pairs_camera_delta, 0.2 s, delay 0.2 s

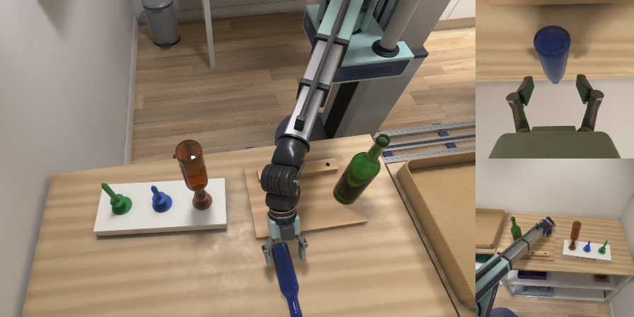R 125 262 758, 12 93 35, 99 -15 8, 76. Camera 854, -1 -53 -85

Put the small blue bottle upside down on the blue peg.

position x=+4 y=+44 z=+23 rotation rx=-0.1 ry=+0.0 rz=+0.0
